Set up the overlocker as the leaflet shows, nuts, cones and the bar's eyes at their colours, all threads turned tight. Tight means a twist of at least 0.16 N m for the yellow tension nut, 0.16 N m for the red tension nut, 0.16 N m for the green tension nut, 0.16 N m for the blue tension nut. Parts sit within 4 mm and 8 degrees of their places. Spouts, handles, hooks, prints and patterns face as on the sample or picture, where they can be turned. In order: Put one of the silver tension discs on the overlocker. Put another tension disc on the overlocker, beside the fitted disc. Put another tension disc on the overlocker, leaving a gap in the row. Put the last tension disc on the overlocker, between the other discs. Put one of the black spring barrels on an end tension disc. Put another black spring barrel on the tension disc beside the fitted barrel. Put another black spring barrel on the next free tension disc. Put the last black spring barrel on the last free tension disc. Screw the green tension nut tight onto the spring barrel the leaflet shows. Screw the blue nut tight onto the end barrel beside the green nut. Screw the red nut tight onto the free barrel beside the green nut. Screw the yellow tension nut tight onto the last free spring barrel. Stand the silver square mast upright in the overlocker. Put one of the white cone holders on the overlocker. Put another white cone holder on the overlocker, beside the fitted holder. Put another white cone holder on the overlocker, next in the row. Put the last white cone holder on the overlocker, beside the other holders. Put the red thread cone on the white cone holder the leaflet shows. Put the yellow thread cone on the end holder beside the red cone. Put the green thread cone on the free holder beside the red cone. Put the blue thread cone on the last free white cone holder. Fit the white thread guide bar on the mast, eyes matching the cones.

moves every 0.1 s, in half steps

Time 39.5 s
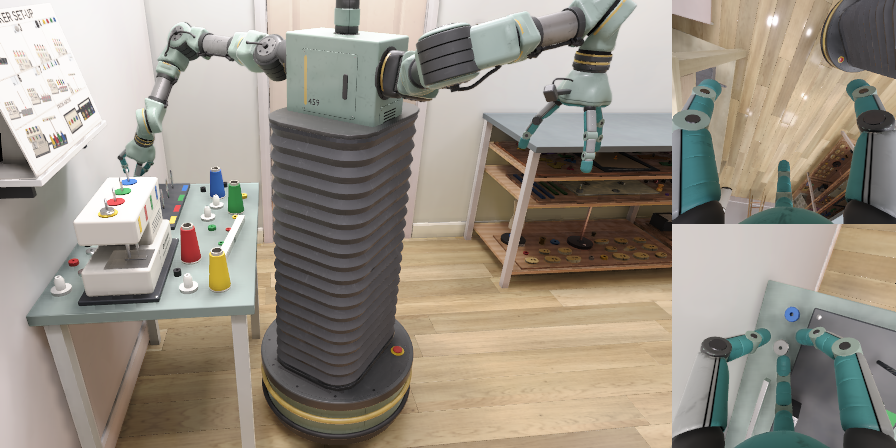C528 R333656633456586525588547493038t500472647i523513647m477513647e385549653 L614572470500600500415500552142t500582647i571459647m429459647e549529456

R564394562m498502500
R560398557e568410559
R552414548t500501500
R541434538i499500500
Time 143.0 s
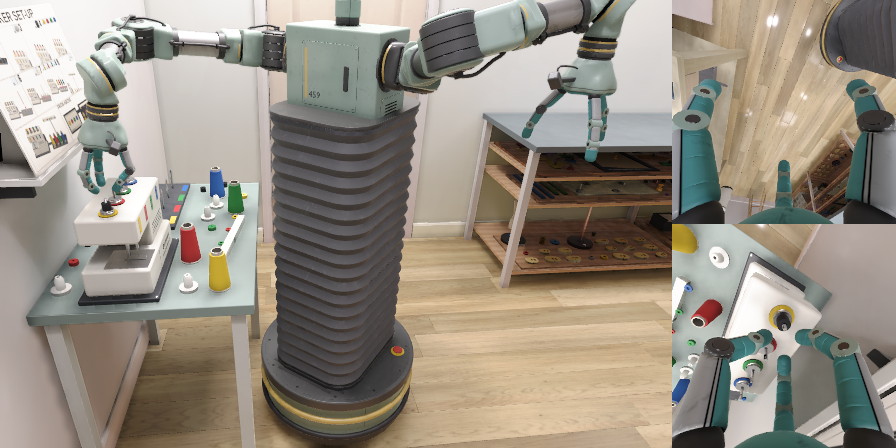C528 R377606493484599497402484488031t500476647i520512647m480512647e377540563 L615567469500600500415500552142t500582647i571459647m429459647e549524457

R478470610497504510500
R471482627494504511500
R470490637494506511500
R470498639494506511500
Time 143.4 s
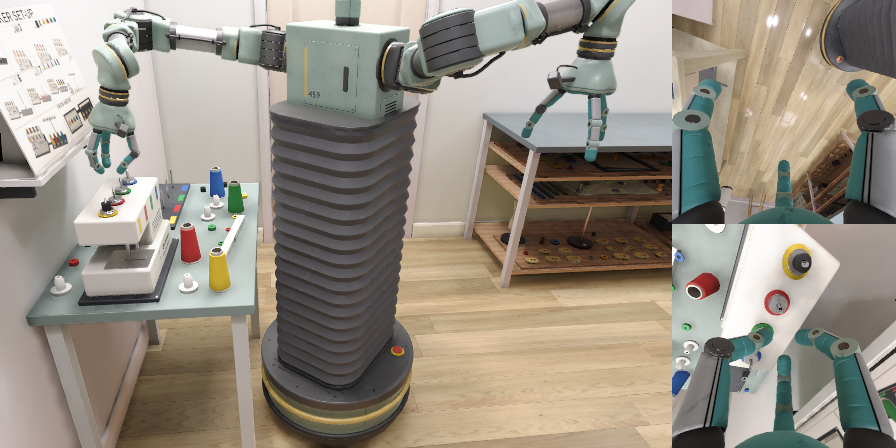C528 R372603513477597494403477491031t500476647i520512647m480512647e371537582 L615567470500600500415500552142t500582647i571459647m429459647e549524456

R470504637494506511500
R471510631495506509500
R473516615495504509500
R477522602495504509500
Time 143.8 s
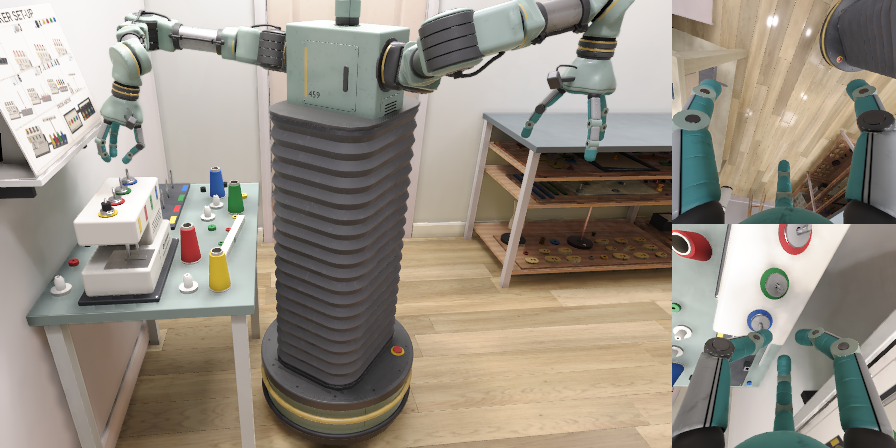C528 R367605533472596491404471495031t500476647i520512647m480512647e369540605 L615567470500600500415500552142t500582647i571459647m429459647e549524456

R476536594496504512500
R474550591494506513500
R472566595494508513500
R472578597492508515500
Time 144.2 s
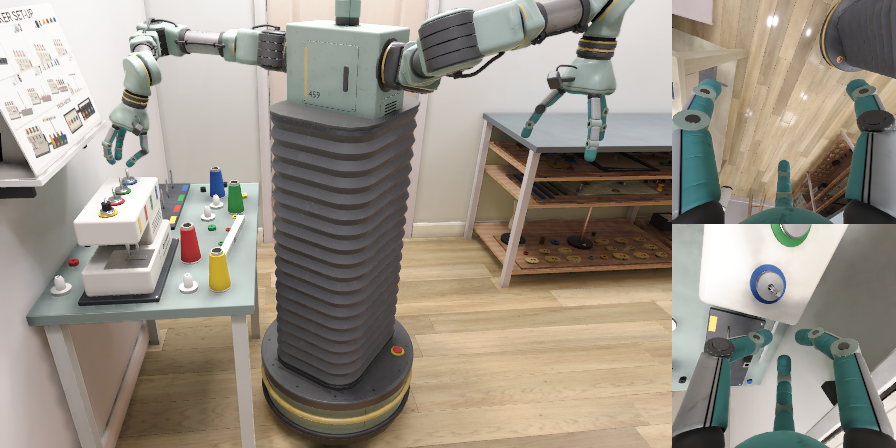C528 R362614548465593489407464500031t500476647i520512647m480512647e371546621 L615567470500600500415500552142t500582647i571459647m429459647e549524456

R470588597491508517500
R468594592491508517500
R467598588491508517500
R465600584493508517500
